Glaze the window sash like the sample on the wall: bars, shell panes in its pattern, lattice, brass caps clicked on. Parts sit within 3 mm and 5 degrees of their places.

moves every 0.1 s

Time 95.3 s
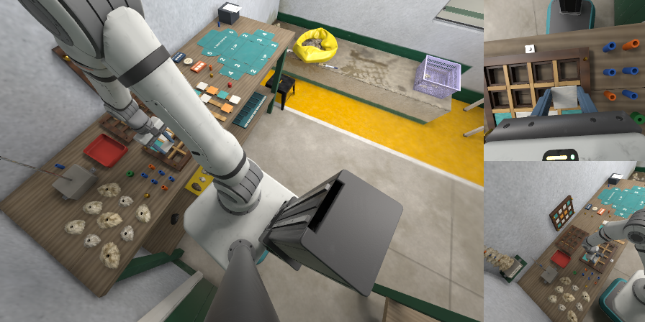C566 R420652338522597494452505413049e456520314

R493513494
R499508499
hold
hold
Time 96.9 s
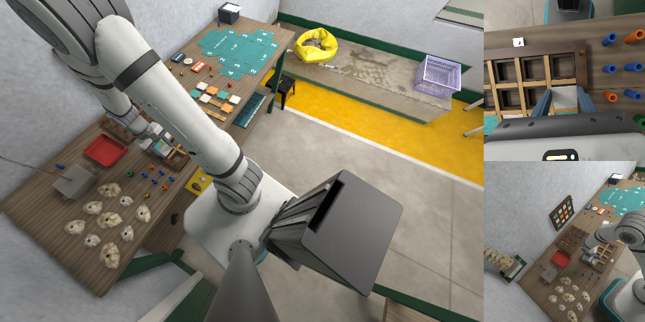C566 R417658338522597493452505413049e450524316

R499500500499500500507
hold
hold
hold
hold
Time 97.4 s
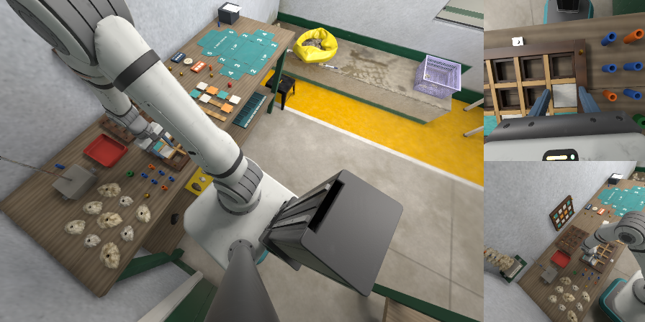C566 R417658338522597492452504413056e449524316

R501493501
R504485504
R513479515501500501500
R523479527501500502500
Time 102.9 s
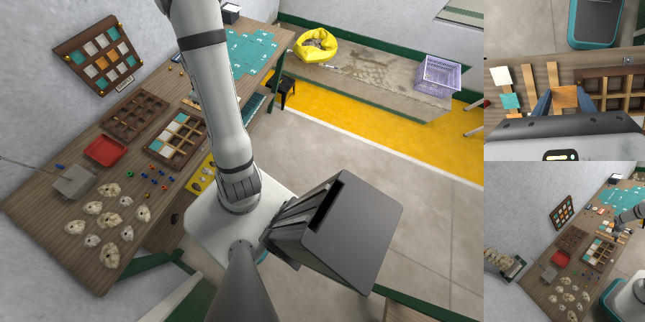C566 R461647384508600498451503413049e481518330

R449496456498500496500
R450500455497500495500
R451504454497500495500
R451508454497500495500
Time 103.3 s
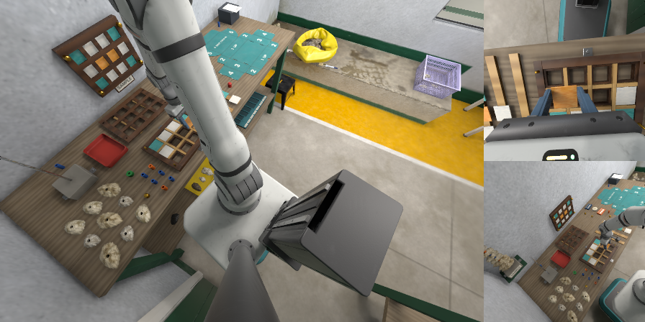C566 R441647366515599496451504413049e471517323

R453510455498500495500
R460513462498500496500
R470516471498500497500
R484516484
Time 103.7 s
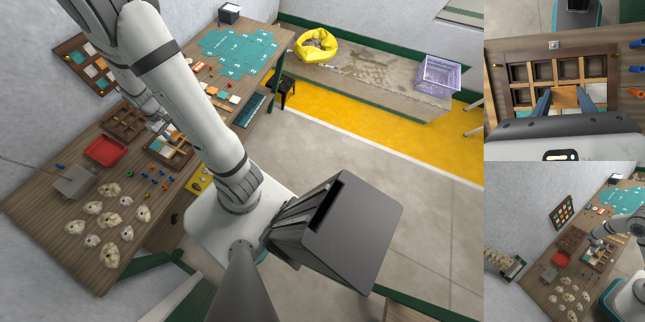C566 R427652352521598494452505413049e459521320

R493514494
hold
R500503500
hold
hold
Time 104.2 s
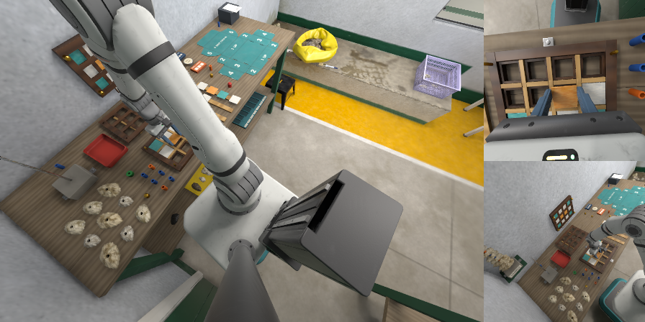C566 R426655351521598493452504413049e456523321

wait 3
R500501500500500499500
R500503500
R499506500
R498506500
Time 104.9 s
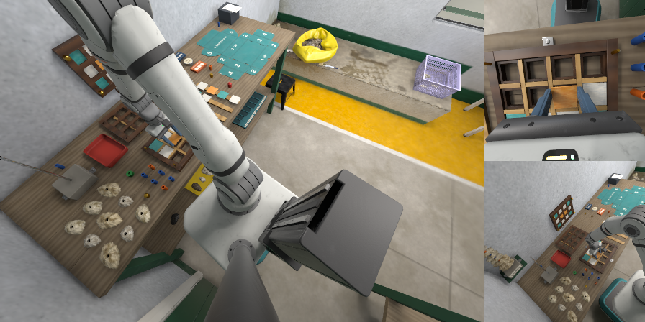C566 R426657351522597493452505413049e455523322

R498505500
R498504500
R498503500
R499502500499500500510
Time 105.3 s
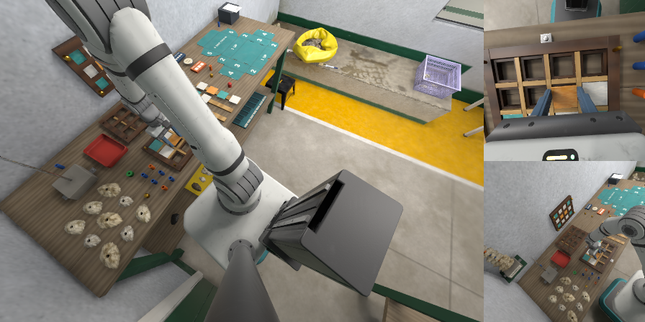C566 R425658351522597493452505413049e453524323

R499500499499500500507
R500500500500500500500
hold
hold
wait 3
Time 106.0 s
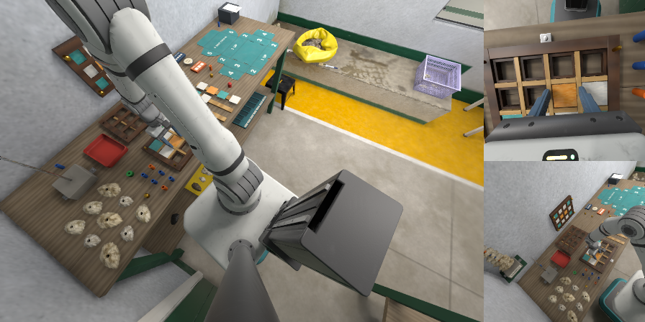C566 R425658351522597493452504413056e453525323

R500492501
R502485504
R507480517500500501500
R514480531501500502500
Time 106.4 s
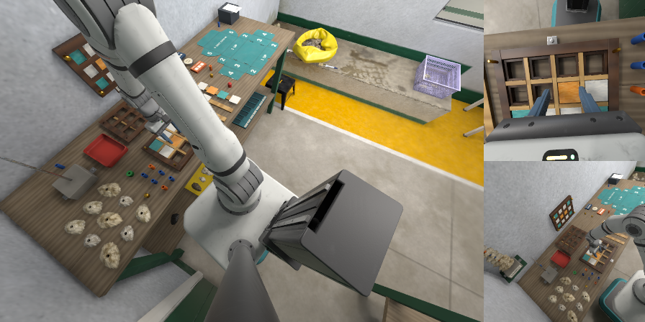C566 R426654354521597493452504413056e457523322

R520484547501501504500
R525489554502501504500
R527492559502500504500
R527493560502500504500
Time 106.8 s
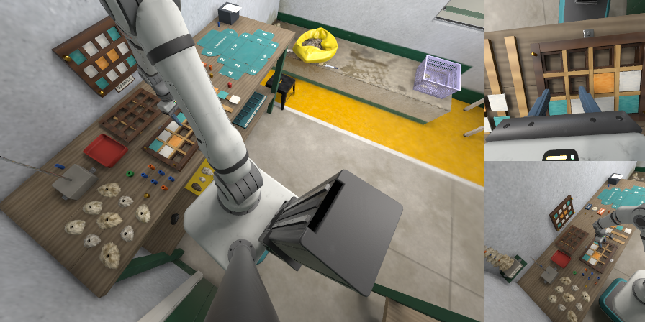C566 R436648377515599495451503413056e465522328

R527494560502500505500
R527497560502500505500
R526501560502500504500
R526505559502500504500
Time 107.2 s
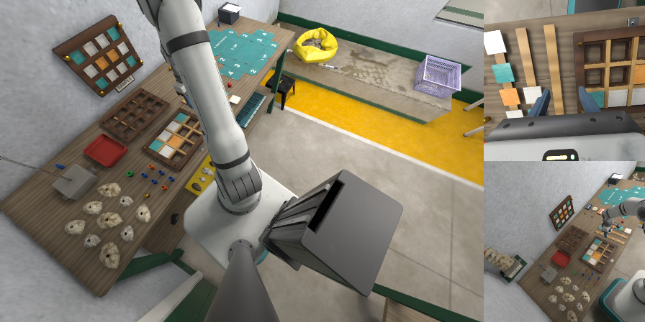C566 R447647401509600496450501413056e471525339

R526507559502500504500
R527508559503500505500
R526508559503500505500
R525508555502500504500
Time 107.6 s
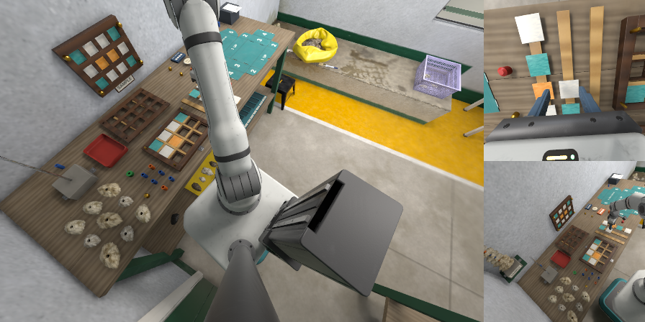C566 R458650424502600499450500413056e477534352

R519507543502500503500
R512506528
R505503513501500501500
hold
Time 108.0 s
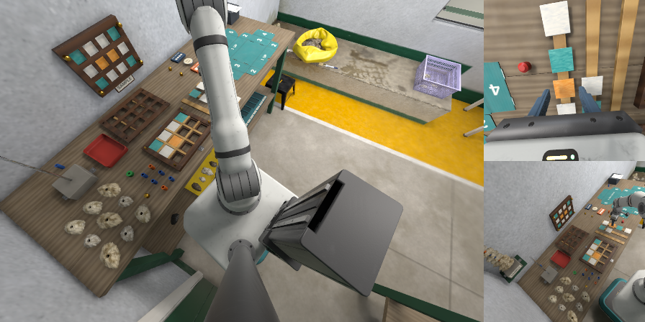C566 R463652434500600500450500413056e480540360

hold
hold
hold
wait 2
R501506500500499500500
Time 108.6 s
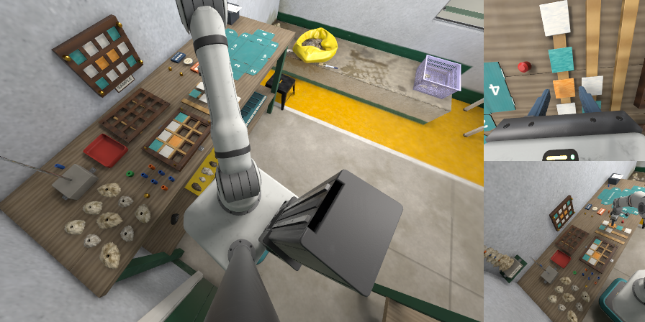C566 R463652434500600500450500413056e480540360

R501512500500498500500
R501520500500498500500
R501522501500498500500
R501519500500498500500
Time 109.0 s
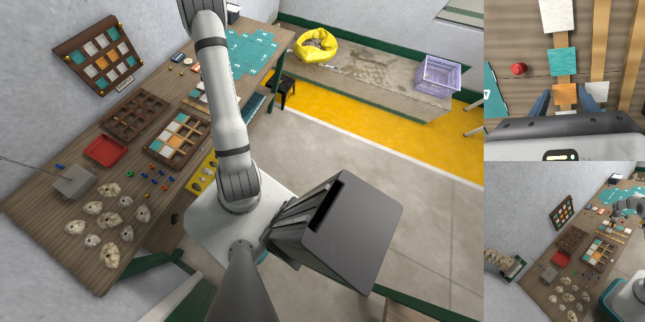C566 R463660434500600500453500412056e480543363

R500511500
R500504500
hold
hold
